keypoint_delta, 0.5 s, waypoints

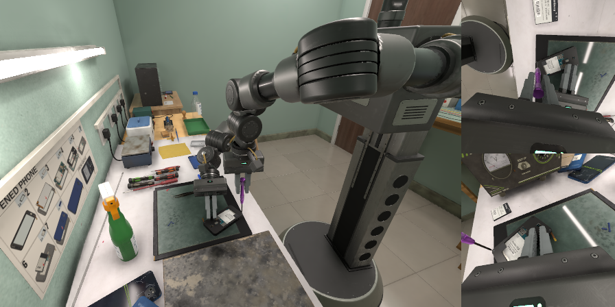R -62 492 493, 9 51 -85, -99 0 -11, 8. L 35 400 511, 0 100 0, -99 0 -11, 16. Camera 521, 0 48 88, 100 0 0

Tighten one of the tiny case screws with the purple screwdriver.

R500502500505502501496502500 L502502501530500484469500515
